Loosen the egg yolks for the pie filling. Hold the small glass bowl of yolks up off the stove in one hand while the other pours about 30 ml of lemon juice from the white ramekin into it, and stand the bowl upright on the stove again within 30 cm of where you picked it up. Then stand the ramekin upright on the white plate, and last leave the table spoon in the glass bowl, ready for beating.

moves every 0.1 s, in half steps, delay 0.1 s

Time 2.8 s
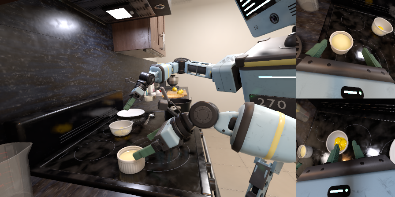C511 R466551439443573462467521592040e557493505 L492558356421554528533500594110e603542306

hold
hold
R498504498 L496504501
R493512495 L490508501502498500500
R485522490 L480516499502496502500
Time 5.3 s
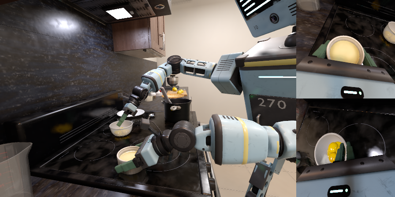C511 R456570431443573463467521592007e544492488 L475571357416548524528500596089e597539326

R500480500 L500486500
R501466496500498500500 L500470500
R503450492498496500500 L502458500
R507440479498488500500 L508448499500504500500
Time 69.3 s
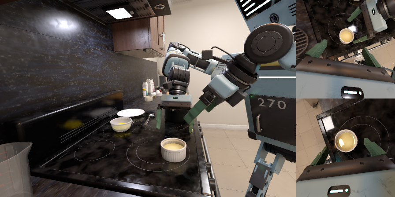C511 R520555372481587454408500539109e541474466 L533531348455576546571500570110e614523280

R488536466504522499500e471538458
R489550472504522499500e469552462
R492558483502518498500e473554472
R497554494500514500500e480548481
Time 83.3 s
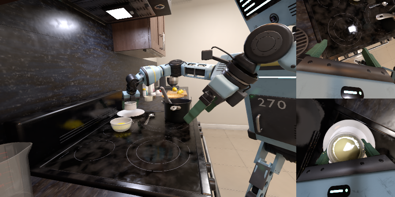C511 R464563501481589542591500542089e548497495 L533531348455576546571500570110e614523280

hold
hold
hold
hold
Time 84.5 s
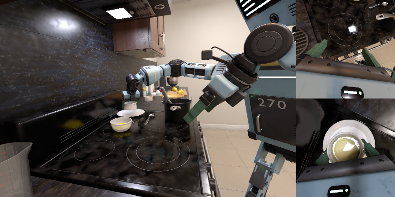C511 R464563501481589542591500542089e548497495 L533531348455576546571500570110e614523280

hold
hold
hold
hold
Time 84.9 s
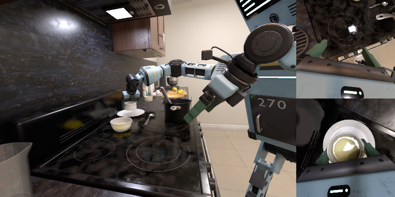C511 R464563501481589542591500542089e548497495 L533531348455576546571500570110e614523280

hold
hold
hold
hold
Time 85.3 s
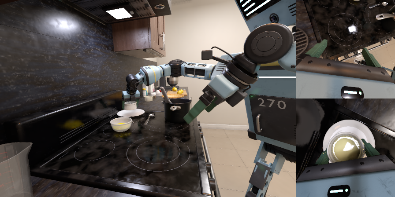C511 R464563501481589542591500542089e548497495 L533531348455576546571500570110e614523280

hold
hold
hold
hold
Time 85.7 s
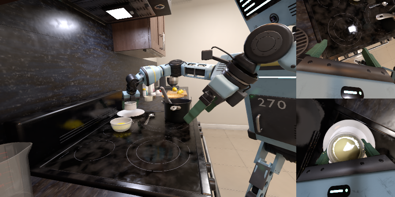C511 R464563501481589542591500542089e548497495 L533531348455576546571500570110e614523280

hold
hold
hold
hold
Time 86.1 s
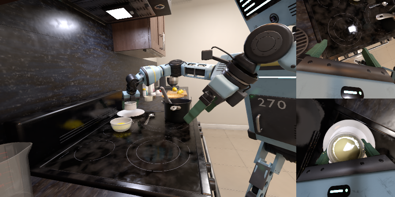C511 R464563501481589542591500542089e548497495 L533531348455576546571500570110e614523280

hold
hold
hold
hold
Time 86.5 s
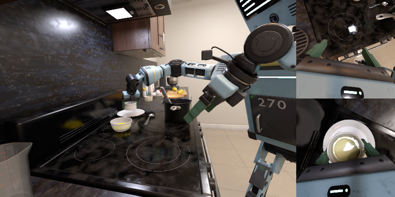C511 R464563501481589542591500542089e548497495 L533531348455576546571500570110e614523280

R500504500
R500512500
R500522502
R499530504
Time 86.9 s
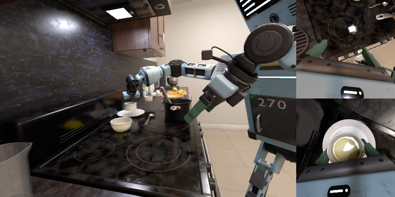C511 R464564501481589542591500542089e547497495 L533531348455576546571500570110e614523280

R499530504
R500524502
R500518500
R502514500
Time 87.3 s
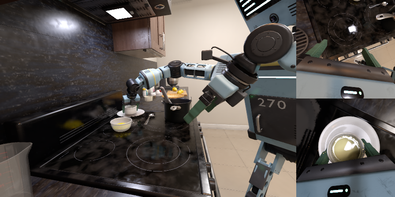C511 R464571502481589542591500542089e546499494 L533531348455576546571500570110e614523280

R502512500
R500512500500500500521
hold
hold
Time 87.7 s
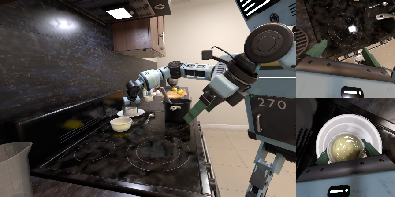C511 R464574502481589542591500542105e546500493 L533531348455576546571500570110e614523280

hold
hold
R502494498
R502484496
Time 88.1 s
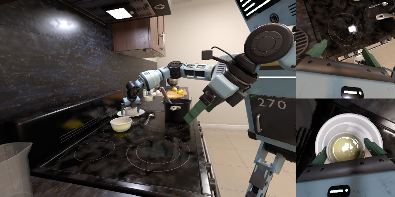C511 R464574502481589542591500541110e546500494 L533531348455576546571500570110e614523280

R503470492
R505456489
R508442483
R511438479502502500460e509488509
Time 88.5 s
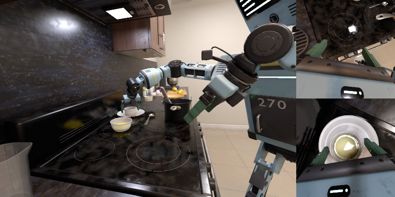C511 R465568500481589542591500542110e547498495 L533531348455576546571500570110e614523280

R518444468502508500460e505488505
R528456455500518498460
R534476440500526498460
R541496433500532498460
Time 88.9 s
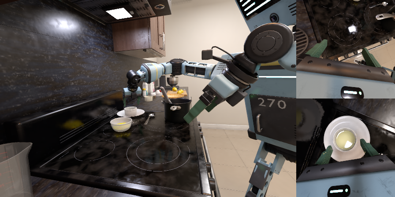C511 R469556493484589543593500535080e549494496 L533531348455576546571500570110e614523280

R543504429501534496466
R544506427501534496500
R544506425501534496500
R546506425501534496500
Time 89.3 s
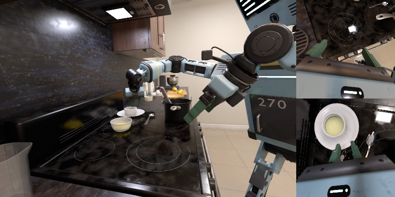C511 R478556478496588547599498511032e545490489 L533531348455576546571500570110e614523280

R544506425501534496500e482496465
R543506429501532496500
R536506440500526498500
R528504451500520498500
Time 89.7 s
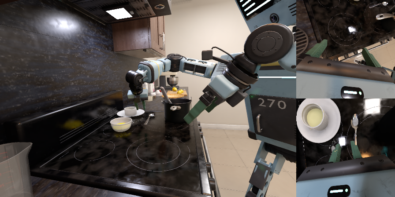C511 R488557462510588547599496486032e541489481 L533532348455576546571500570110e614523280

R520504466498514498500
R511502479498510498500
R505500491
hold
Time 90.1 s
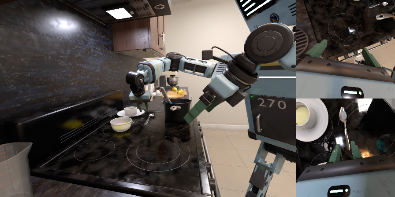C511 R492558454517588545597495475032e539487477 L533531348455576546571500570110e614523280

hold
hold
hold
hold
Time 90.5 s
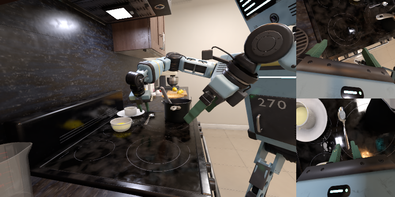C511 R493558453517588545596494474032e539487477 L533531348455576546571500570110e614523280

hold
hold
hold
hold
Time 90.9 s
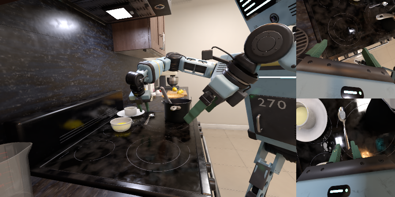C511 R493558453517588545596494474032e539487477 L533531348455576546571500570110e614523280

hold
hold
hold
hold
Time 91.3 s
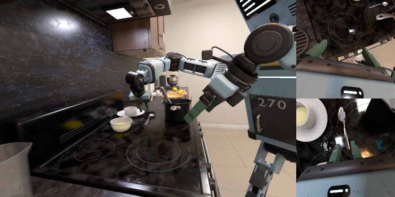C511 R493558453517588545596494474032e539487477 L533531348455576546571500570110e614523280

hold
hold
hold
hold
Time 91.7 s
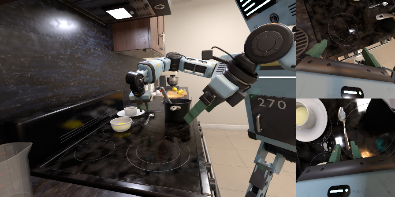C511 R493558453517588545596494474032e539487477 L533531348455576546571500570110e614523280

hold
hold
hold
hold
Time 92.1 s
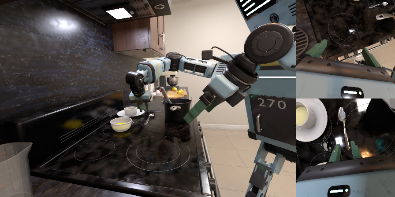C511 R493558453517588545596494474032e539487477 L533531348455576546571500570110e614523280

hold
hold
hold
hold
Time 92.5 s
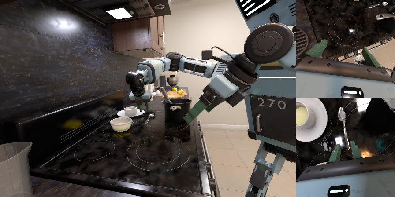C511 R493558453517588545596494474032e539487477 L533531348455576546571500570110e614523280

hold
hold
hold
hold
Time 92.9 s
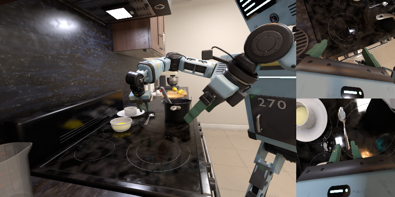C511 R493558453517588545596494474032e539487477 L533531348455576546571500570110e614523280

hold
hold
hold
hold
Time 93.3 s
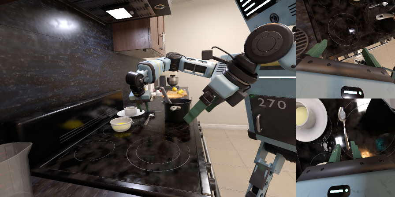C511 R493558453517588545596494474032e539487477 L533531348455576546571500570110e614523280

hold
hold
hold
hold
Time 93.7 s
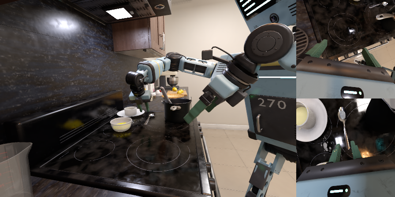C511 R493558453517588545596494474032e539487477 L533531348455576546571500570110e614523280

hold
hold
hold
hold
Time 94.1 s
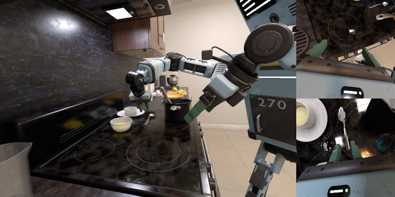C511 R493558453517588545596494474032e539487477 L533531348455576546571500570110e614523280

hold
hold
hold
hold
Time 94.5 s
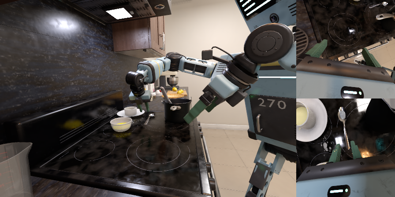C511 R493558453517588545596494474032e539487477 L533531348455576546571500570110e614523280

hold
hold
hold
hold
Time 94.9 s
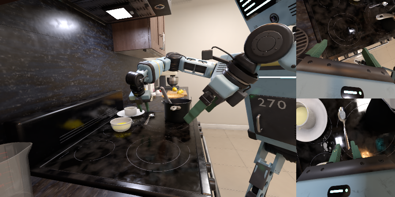C511 R493558453517588545596494474032e539487477 L533531348455576546571500570110e614523280

hold
hold
hold
hold
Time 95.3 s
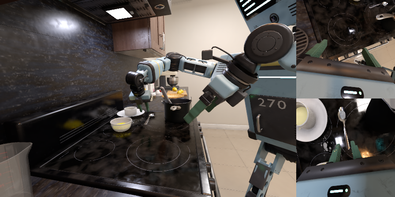C511 R493558453517588545596494474032e539487477 L533531348455576546571500570110e614523280

hold
hold
hold
hold
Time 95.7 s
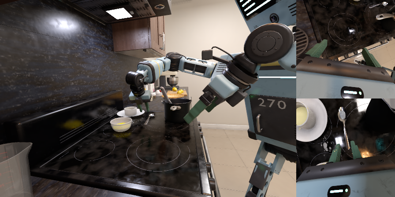C511 R493558453517588545596494474032e539487477 L533531348455576546571500570110e614523280

hold
hold
hold
hold
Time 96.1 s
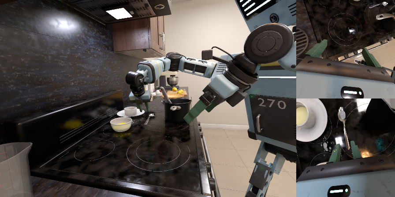C511 R493558453517588545596494474032e539487477 L533531348455576546571500570110e614523280

hold
hold
hold
hold
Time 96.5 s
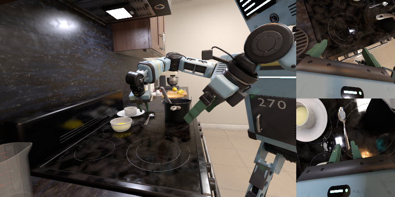C511 R493558453517588545596494474032e539487477 L533531348455576546571500570110e614523280

hold
hold
hold
hold
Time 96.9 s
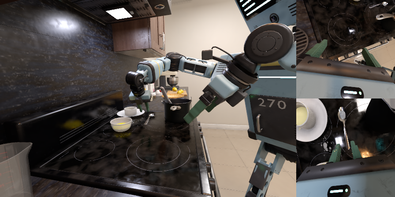C511 R493558453517588545596494474032e539487477 L533531348455576546571500570110e614523280

hold
hold
hold
hold
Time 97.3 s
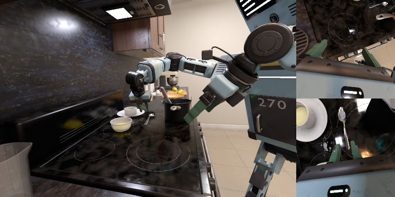C511 R493558453517588545596494474032e539487477 L533531348455576546571500570110e614523280

hold
hold
hold
hold
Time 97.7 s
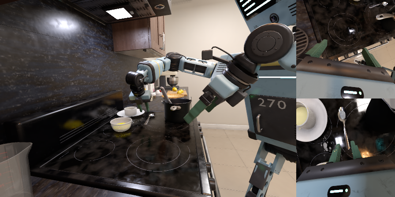C511 R493558453517588545596494474032e539487477 L533531348455576546571500570110e614523280

hold
hold
hold
hold
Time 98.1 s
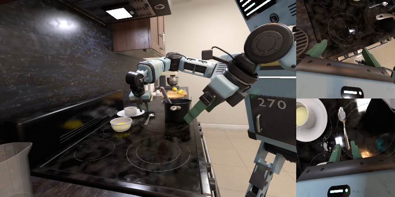C511 R493558453517588545596494474032e539487477 L533531348455576546571500570110e614523280

hold
hold
hold
hold
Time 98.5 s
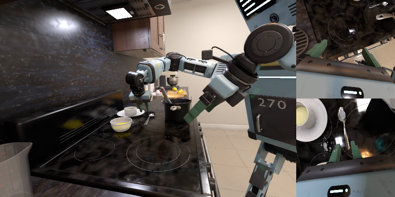C511 R493558453517588545596494474032e539487477 L533531348455576546571500570110e614523280

hold
hold
hold
hold
